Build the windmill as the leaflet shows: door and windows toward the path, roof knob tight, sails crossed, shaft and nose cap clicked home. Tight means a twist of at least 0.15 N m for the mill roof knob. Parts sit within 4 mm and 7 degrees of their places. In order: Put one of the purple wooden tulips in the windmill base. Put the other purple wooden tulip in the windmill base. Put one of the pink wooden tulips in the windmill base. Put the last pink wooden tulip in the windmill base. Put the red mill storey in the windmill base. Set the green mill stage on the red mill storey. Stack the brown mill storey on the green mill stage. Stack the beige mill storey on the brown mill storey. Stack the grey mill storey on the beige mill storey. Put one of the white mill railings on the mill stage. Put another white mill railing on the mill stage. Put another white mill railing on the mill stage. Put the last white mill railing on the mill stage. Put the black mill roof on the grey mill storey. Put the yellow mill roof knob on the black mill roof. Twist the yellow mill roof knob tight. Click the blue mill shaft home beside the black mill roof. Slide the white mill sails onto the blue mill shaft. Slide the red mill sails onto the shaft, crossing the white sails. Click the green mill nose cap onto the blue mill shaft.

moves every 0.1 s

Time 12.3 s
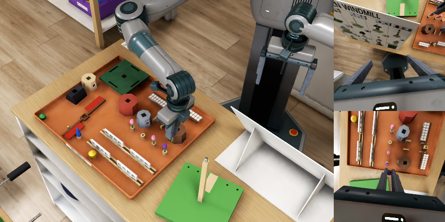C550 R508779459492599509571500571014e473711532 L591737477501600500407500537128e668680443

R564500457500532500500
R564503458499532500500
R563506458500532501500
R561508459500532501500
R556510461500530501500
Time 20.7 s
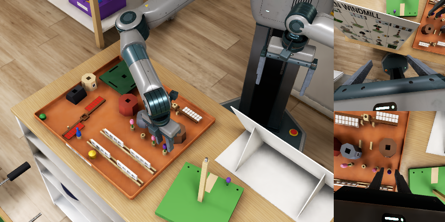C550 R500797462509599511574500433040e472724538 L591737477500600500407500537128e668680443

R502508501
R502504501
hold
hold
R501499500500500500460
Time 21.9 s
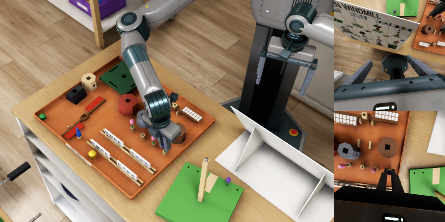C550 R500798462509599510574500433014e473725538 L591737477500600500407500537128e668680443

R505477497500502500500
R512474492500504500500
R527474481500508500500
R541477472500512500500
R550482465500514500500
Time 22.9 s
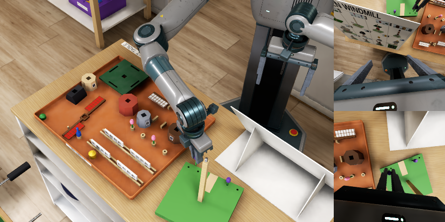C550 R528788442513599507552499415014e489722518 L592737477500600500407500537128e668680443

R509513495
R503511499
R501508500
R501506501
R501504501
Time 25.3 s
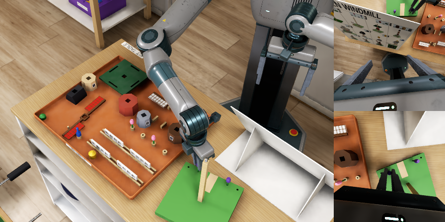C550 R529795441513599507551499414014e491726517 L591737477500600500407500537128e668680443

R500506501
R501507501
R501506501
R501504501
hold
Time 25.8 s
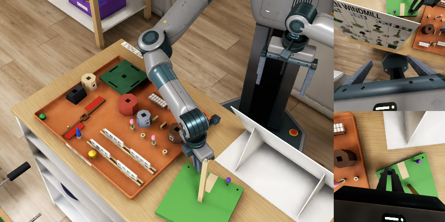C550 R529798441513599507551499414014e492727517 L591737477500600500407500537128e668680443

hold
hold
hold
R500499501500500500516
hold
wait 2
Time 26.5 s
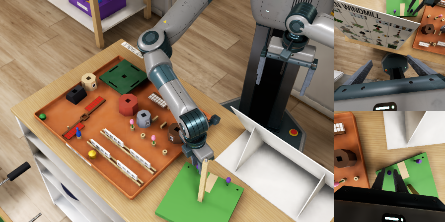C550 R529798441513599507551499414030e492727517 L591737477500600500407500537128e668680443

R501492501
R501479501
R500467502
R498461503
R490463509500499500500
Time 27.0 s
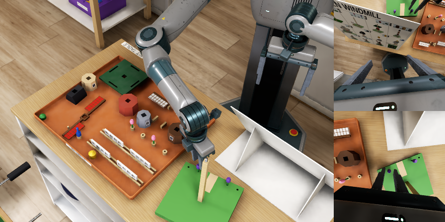C550 R529789441513599506551499414030e490723517 L591737477500600500407500537128e668680443

R479470518500497500500
R464478530500495500510
R452485541500493500500
R443491549500492500500
R439495553501491500500
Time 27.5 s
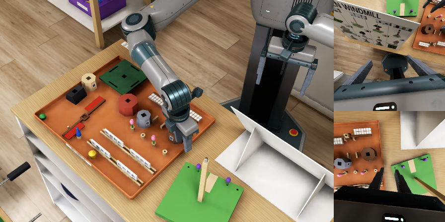C550 R515780452512599507557499418040e476718530 L591737477500600500407500537128e668680443

R438499553501491500500
R438501553501490500500
R440503551501491500500
R443505549501491501500
R449508544501492501500
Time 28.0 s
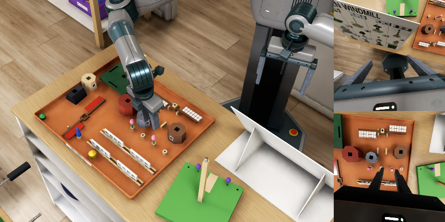C550 R485781477511599509569499427040e462716555 L591737477500600500407500537128e668680443

R456510538501493501500
R465513530501495500500
R475516522e495501518
R485516514e497500511
R494514507e499501505
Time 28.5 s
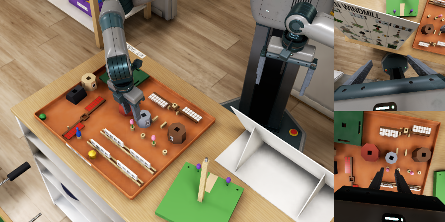C550 R470787490510599510574500432040e458716568 L591737477500600500407500537128e668681443

R498510504e501505500
Re501503499
hold
hold
hold
hold
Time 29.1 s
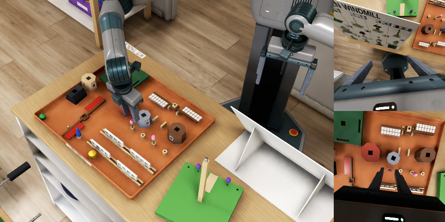C550 R469790491510599510574500432040e457716569 L591737477500600500407500537128e668681443

hold
R502499500
hold
hold
R502498500
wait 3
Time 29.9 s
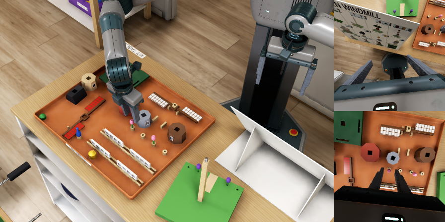C550 R470790490510599510574500432040e457716568 L591737477500600500407500537128e668681443

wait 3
R501507501
R501515501
R501520501
R501518500
R501513500
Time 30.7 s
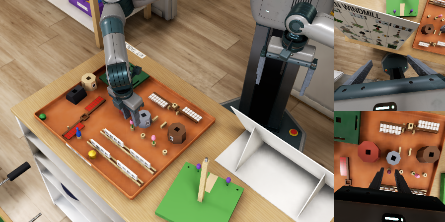C550 R470796490510599511574500432040e458719568 L591737477500600500407500537128e668681443

R501509501
hold
hold
hold
R501499500500499500460
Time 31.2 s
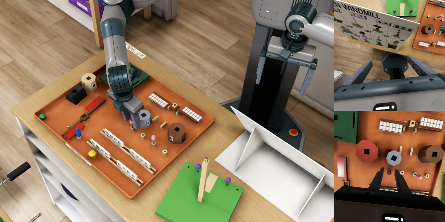C550 R470799490510599510574500432040e458720568 L591737477500600500407500537128e668681443

hold
hold
hold
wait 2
R501492501
R502485500
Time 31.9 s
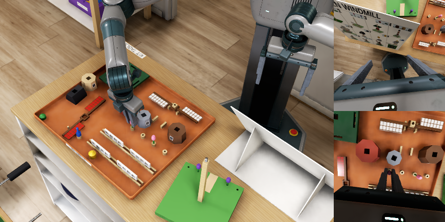C550 R470799490510599511574500433014e458720567 L591737477500600500407500537128e668681443

R507475497
R515470491
R529464481500499500500
R541462471500497500500
R552463464500496500500
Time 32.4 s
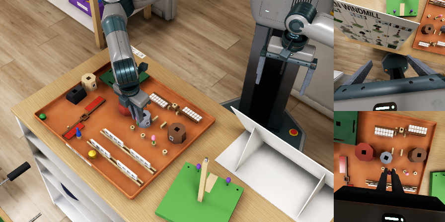C550 R478786484509599510575500434014e459716562 L591737477500600500407500537128e668681443

R557466460500496500500
R560470458500496500500
R562475457500495500500
R563479456500495500500
R564483455500495500500
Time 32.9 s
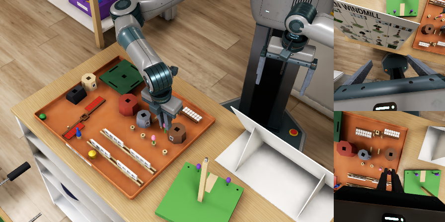C550 R503773465508599511580500439014e470714538 L591737477501600500407500537128e668681443

R565487455500496500500
R565490455500496501500
R565495455500496501500
R565500454499495500500
R564507455499495500500
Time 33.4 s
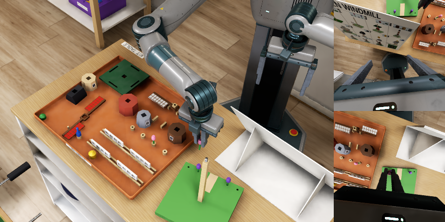C550 R529770447507599513583501444014e491712513 L591737477500600500407500537128e668680443

R562513456499495500500
R558520459499496500500
R551526464499496500500
R540531472
R529533479498498501500
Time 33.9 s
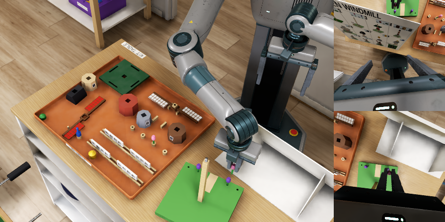C550 R556779427507599515587501451014e518714496 L592737477500600500407500537128e668680443

R518531487498499500500
R509528494
R503521498
R501514500
R500509501
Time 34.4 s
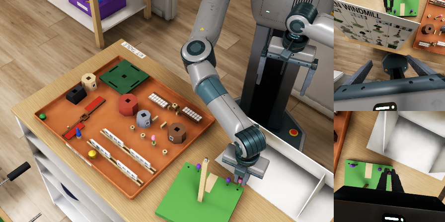C550 R561791423507599513587501451014e527718494 L592737477500600500407500537128e668680443

R499507502
hold
hold
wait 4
R499499502
hold
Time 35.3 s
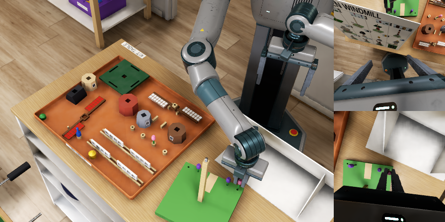C550 R561793423506599513587501451014e527720494 L592737477500600500407500537128e668680443

hold
hold
R500499502
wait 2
R500501502499500500500
R500503503498500500500
R500505503
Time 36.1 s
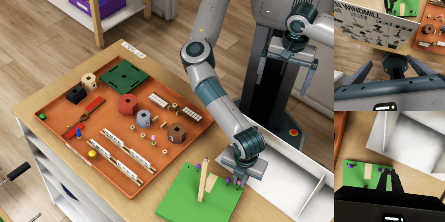C550 R561793423506599512587500451014e526720495 L592737477500600500407500537128e668680443

R500504502
R500504501
R500504501
R500505502
R500506502
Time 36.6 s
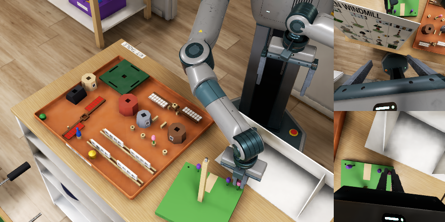C550 R561796423507599511587500451014e526722495 L592737477500600500407500537128e668680443

R500506502
R500506501
hold
hold
R500500502
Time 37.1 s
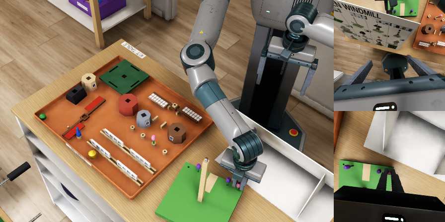C550 R561798423506599511587500451014e526723495 L592737477500600500407500537128e668680443

hold
hold
R500500502500500500513
hold
hold
hold
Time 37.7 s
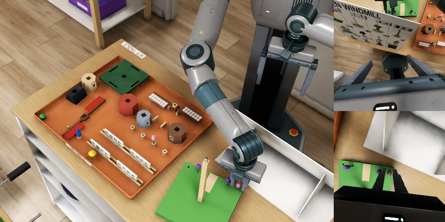C550 R561798423506599511587500451027e526723495 L592737477500600500407500537128e668681443

R500496501
R500486501
R500473501
R498460502
R493454503500501500500
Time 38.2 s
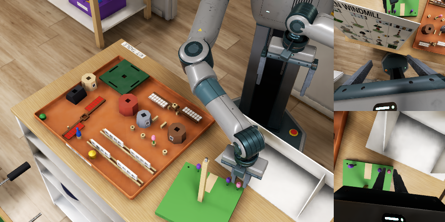C550 R561791423506599511587500451027e524719495 L592737477500600500407500537128e668680443

R482456509500505500500
R469463516500510500513
R454474527500515500500
R443482536500518500500
R437490543500519499500
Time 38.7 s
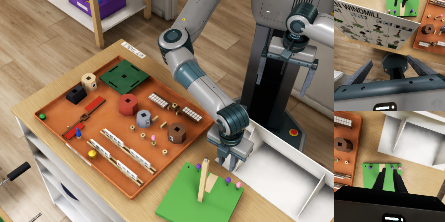C550 R546776431507599509579500438027e506713502 L592737477500600500407500537128e668681443

R436496546501520499500
R436501547501520499500
R437505547501520500500
R438508547501520500500
R439510546501520500500
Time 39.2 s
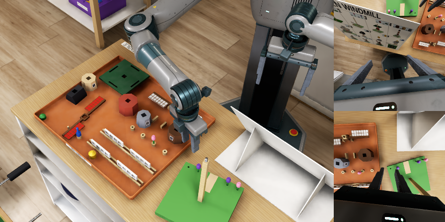C550 R518777451510599506556499417040e479716526 L591737477500600500407500537128e668681443

R442511544501519499500
R446513541501517499500
R454515535501515499500
R462516529501512500500
R473517522501507500500
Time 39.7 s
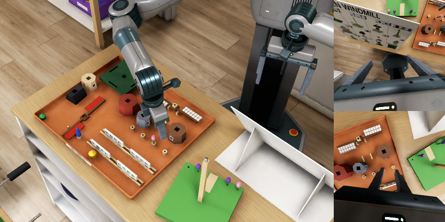C550 R495783468513599504533499406040e465719548 L591737477500600500407500537128e668681443

R482517515501503500500
R491516509
R496513504
hold
hold
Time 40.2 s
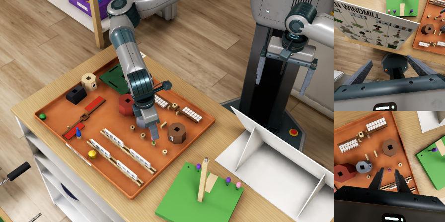C550 R490790472514599504531500405040e464721553 L591737477500600500407500537128e668681443

hold
R501499501
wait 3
R502499500
R503499500
hold
hold
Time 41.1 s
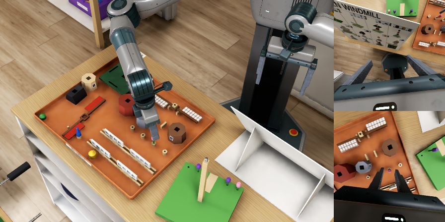C550 R490790472513599504531500405040e464721552 L591737477500600500407500537128e668681443

hold
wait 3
R501507500
R501515500
R501519500
R501517500
